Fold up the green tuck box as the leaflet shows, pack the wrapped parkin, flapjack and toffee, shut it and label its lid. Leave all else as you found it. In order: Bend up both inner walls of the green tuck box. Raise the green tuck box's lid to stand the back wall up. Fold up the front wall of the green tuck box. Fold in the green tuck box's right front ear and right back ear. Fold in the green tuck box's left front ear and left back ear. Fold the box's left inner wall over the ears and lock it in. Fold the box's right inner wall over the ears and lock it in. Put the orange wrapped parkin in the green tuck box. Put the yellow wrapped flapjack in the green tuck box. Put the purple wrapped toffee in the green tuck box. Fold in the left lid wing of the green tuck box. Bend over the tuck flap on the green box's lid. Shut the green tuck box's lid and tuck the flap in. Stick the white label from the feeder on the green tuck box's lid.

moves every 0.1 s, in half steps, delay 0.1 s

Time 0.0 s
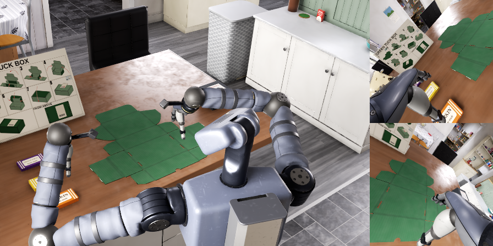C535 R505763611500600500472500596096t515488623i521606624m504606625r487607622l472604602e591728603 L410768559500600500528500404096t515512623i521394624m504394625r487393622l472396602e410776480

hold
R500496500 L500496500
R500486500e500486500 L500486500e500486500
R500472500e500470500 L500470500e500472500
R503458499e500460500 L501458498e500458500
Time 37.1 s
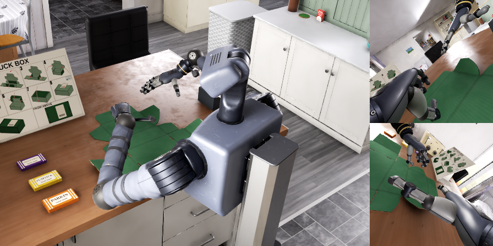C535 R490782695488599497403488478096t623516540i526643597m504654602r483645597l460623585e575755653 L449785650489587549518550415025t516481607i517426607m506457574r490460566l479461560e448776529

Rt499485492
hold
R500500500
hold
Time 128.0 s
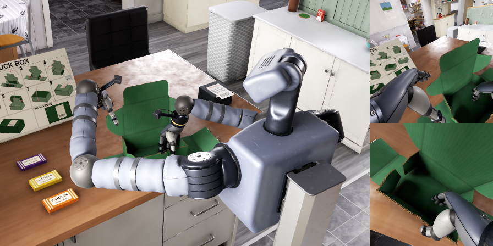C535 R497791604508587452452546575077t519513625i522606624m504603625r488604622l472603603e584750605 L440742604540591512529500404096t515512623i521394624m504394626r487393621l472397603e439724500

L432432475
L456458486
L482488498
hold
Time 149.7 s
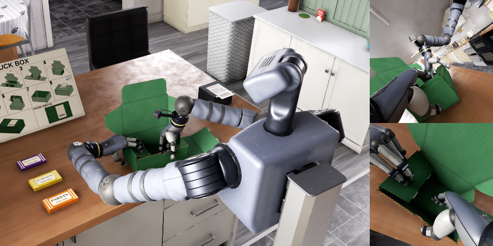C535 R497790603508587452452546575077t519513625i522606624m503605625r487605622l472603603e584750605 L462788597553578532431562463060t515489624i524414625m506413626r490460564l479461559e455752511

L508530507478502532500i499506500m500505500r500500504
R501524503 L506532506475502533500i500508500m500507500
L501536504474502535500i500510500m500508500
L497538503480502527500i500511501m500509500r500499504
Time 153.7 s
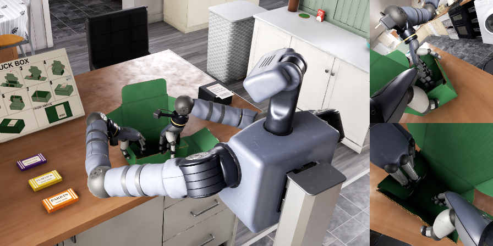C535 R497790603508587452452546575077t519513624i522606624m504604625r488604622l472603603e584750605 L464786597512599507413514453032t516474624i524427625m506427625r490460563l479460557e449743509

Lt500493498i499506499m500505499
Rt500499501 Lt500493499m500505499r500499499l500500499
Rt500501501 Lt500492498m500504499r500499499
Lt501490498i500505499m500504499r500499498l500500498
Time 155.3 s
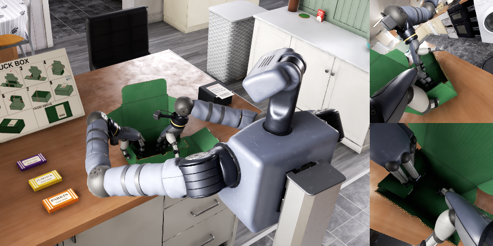C535 R497792603509587451452547574096t517474616i522629607m505633602r488640595l471620589e585751605 L464786598512599507413514453028t516474624i524431626m506431625r490458560l479460555e449743509

Ri499498502m498510495r500495506l500500501 Lm501500500r500501503l500500502
Ri499496504m498505499r500493508l501497503
Rt500501500i500494505m498503501r500493508l501496504 Ll501501502
Ri500494506m498500504r499492507 Lr500500501
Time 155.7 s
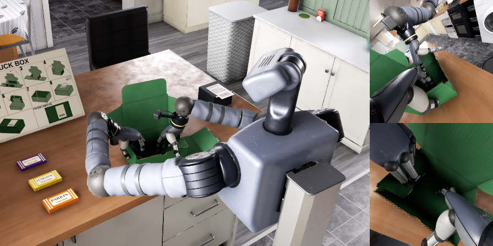C535 R497792604508587451452547574096t515473614i521625611m505640599r488639597l471619591e585751605 L464787598512599507413514453029t515474624i524431625m507430625r490459563l479460557e449743510

Ri500494505m498498505r499491508
Rm498497505r499489509 Ll500500501
Rm498495505r500489509 Li500501500r500500501
Rm498493506r500488509
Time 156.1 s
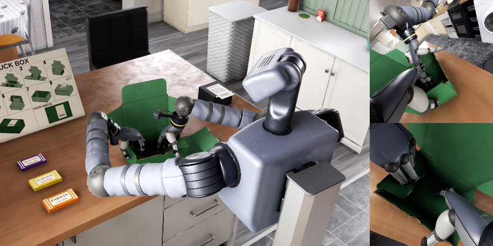C535 R496791604508587452452546575096t515474614i521620615m504639602r488633603l472617592e585751605 L464787598512599507413514453029t515474624i524431625m507430625r491459564l479461558e449743510

Rm498492506
Rm498492506r499489508 Lt501500500
Rm499492506r499490507
Rm499492506
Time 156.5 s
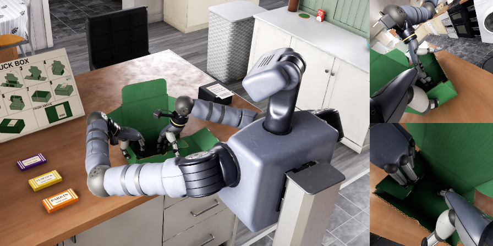C535 R496791604508588452452545575096t515474615i521620615m503634606r488629607l472617592e585750605 L464787598512599507413514453029t516475624i524430625m507430625r491459564l479461558e449743509

Rm499492505r499491505
Rm500492505
Rr498494503
Rm500493504
Rr498497501
Rr498498501
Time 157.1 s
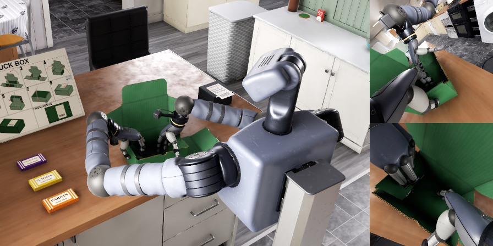C535 R496791604508588452452545575096t515474615i521620615m504630608r488625609l472617592e585751605 L464787598512599507413514453029t516475624i524431625m507430625r491459564l479461558e449743509

Rm500494503r498499501
Rr498500500
Rr498501500
Rr498501500
Rm500497502r498501500
R504516495m500498502r498502499
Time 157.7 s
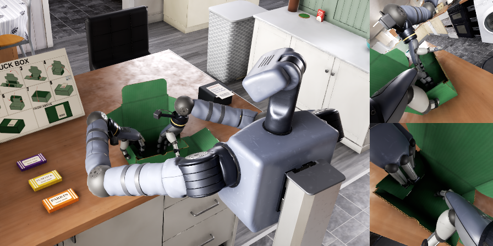C535 R497791604508587452452545575096t515474615i521620615m504628609r488627607l472617592e585751605 L464787598512599507413514453030t516475624i524431625m507430625r491459564l479461558e449743509

hold
Rm500499501r498502499
Rr498503499
Rm500499501 Lt500499500
Rm500499501r498503499
Rm500500501
Rr498503498
Rr498504498
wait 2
Rm501500502r498504498
hold
Rr498504498
Rm501501501
R503512499
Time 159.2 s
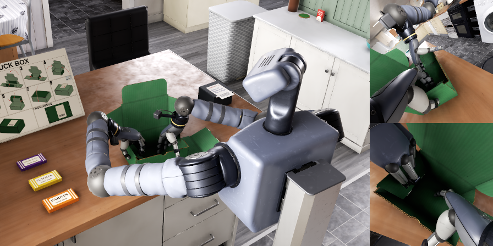C535 R497791604508587452452546575096t515474614i521620615m504629608r487630605l472617592e585751605 L464787598512599507413514453030t515475625i524431625m507430625r491459564l479461558e449743510

R503506499
R505484498
R508450496m500501501r501499500
R508420496496500499500m499500500r502495503e499466521
R510408497502500501500r502493505e503444533
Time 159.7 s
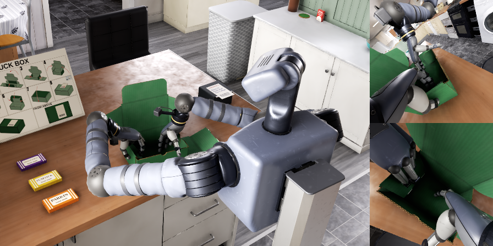C535 R498784603509586449453548574096t515474614i521620615m505631609r486631605l472617592e584747607 L463787598513599507413514453030t516475625i524431625m507430625r491459564l479461558e449743509

R512428502510502502500m500497501r501493506e510450531
R512464513520504503500m500495503r500493506 Li499500500
R512496519528504506500m500494505
R513510524533504508500m500493505
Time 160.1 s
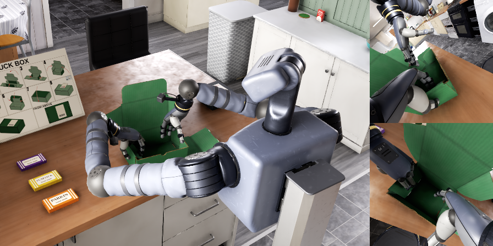C535 R500772605506591459453539579096t515474614i521620615m504627611r488622612l472617592e587740612 L463787598512599507413514453030t516475625i523430625m507430625r491459564l479461558e449743509

R513516524536506507500m500494505
R513518524536506507500m500496503 Li501501500
R513520524536506507500
R511520523536504507500
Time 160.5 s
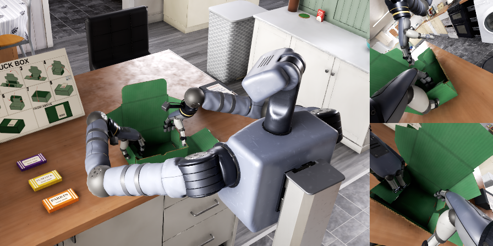C535 R503776611500599484455514588096t515474615i521620615m504621617r487621613l472617592e592742613 L463787598512599507413514453030t516475625i524430625m507430625r491459564l479461558e449743509

R511518523538504507500
R513520524538506507500
R508516518528506506500
R504508508
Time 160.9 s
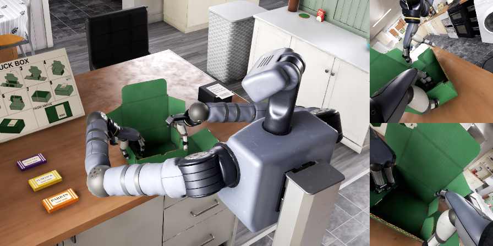C535 R505780617494599511459487590096t515474615i521620615m504620617r487621613l472617592e595744612 L463787598512599507413514453030t516475625i524430625m507430625r491459564l479461558e449743509

R501502503502500501500
hold
hold
R500500500500500500500
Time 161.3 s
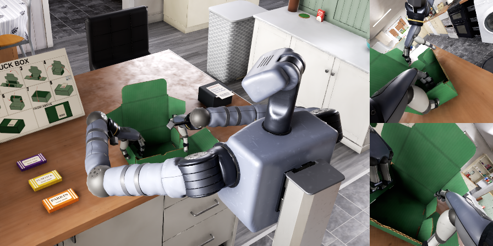C535 R505780618493599514459485590096t515474615i521620615m504620617r487621613l472617592e596744612 L463787598512599507413514453030t516475625i524430625m507430625r491459564l479461558e449743509

R500502500
R499512502
R497522501500502500500
R497524501e497504497
R498520499
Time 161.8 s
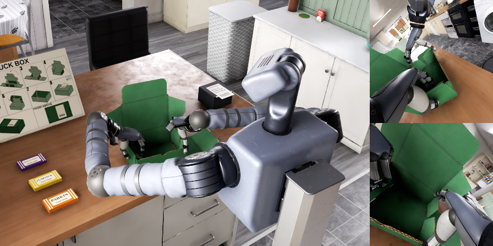C535 R505784618494599514460485590096t515473614i521620615m504620617r487621613l472617592e596745612 L463787598512599507413514453030t516475625i524430625m507430625r491459564l479461558e449743509

R499516502
R500516500
R500510500
hold
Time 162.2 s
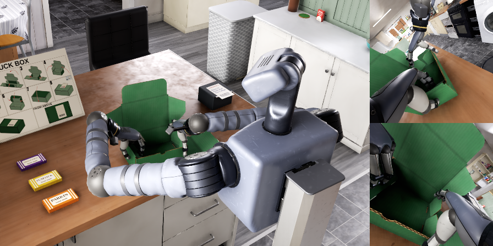C535 R505787618494599514460484590096t515473614i521620615m504620617r487621613l472617592e596746611 L463787598512599507413514453030t516475625i524430625m507430625r491459564l479461558e449743509

Rt500501501
hold
R499502502t501501501
R500510500
R500516500
hold
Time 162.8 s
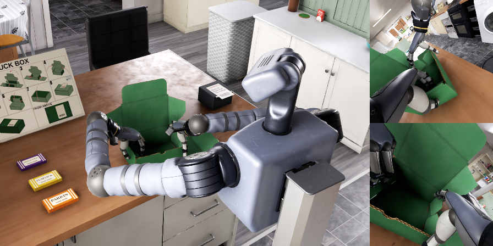C535 R505788618494599514460485590096t515474615i521620615m504620617r487621613l472617592e596747611 L463787598512599507413514453030t516475625i524430625m507430625r491459564l479461558e449743509

hold
hold
R500506500
R500510500t500501500r501500499
hold
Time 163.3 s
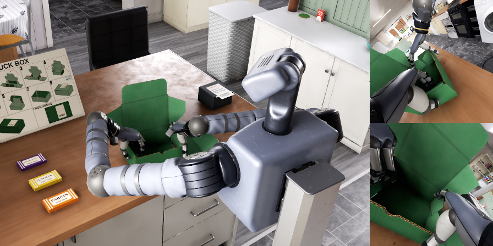C535 R505789618494599514460484590096t516474615i521620615m504620617r487621613l472617592e596748611 L463787598512599507413514453030t516475625i524430625m507430625r491459564l479461558e449743509

R499504502m499500500
hold
hold
R501508503t499500501r501499501
R501512503
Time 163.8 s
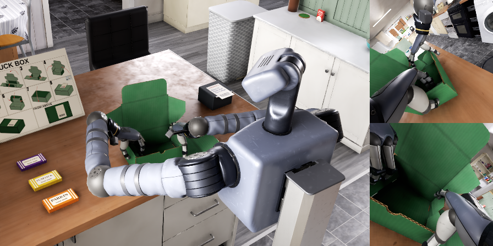C535 R505790618494599514460484590096t516474615i521620615m504620617r487621612l472617592e596748610 L463787598512599507413514453030t516475625i524430625m507430625r491459564l479461558e449743509

Rt499500500
hold
R499508502m498500500
Rt500501500
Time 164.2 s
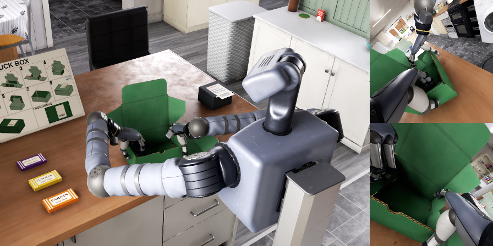C535 R505790618493599515460484590096t515474615i521620615m505621616r487621612l472617592e596748610 L463787598512599507413514453030t515475625i524430625m507430625r491459564l479461558e449743509

Rm498499500r501499501
Rt501500500i500496503m499495503r501495503l500497503
R501506503i500488508m500488508r500488508l500490508
R501504503r500488508l500489508
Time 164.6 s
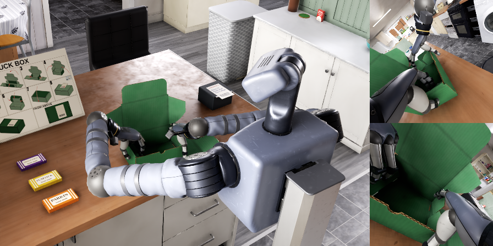C535 R505790618494599514460484590096t515474614i521616619m504616619r487617615l472614596e596748610 L463787598512599507413514453030t515475625i524430625m507430625r491459564l479461558e449743509

R501502503t500504502i500500499m500502498r500496502l500497502
R502500501t500506503i500503496m499506495
Rt500507503i500501498m499502498r501501499l500502499
R502498501t500509504i500497502r501496503l500497503
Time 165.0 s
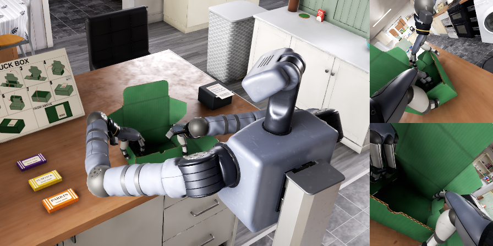C535 R505790618494599514460485590096t514479617i521613619m505616619r487613618l472610598e596748610 L463787598512599507413514453030t515475625i524430625m507430625r491459564l479461558e449743509

R500496500m499497502
R500496500
hold
R500498500t501502501i500498500m499499500r501498501l500499501
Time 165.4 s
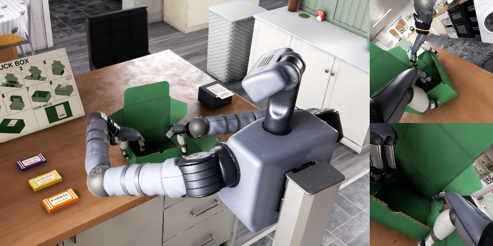C535 R505790618494599514460485590096t514485620i521610622m505612621r487610621l472606601e597748611 L463787598512599507413514453030t515475625i524430625m507430625r491459564l479461558e449743509

Rt501502501i500498501m499499501r501498501
hold
Rl500499501
Rt500502501i500498501m499499501r501497500
Rl500499501
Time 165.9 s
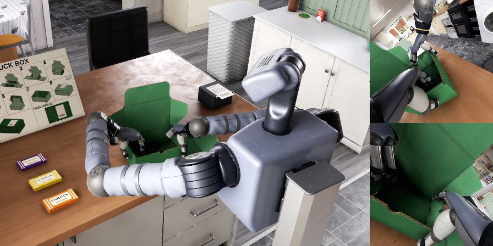C535 R505790618494599514460484590096t515487621i521608623m505611622r487608621l472605602e597748611 L463787598512599507413514453030t515475625i524430625m507430625r491459564l479461558e449743509

Rt500502501
R501498498t500502501i500499501m499498501r500498500
Rl500499500
R501498498t500502501i500498501m499498501
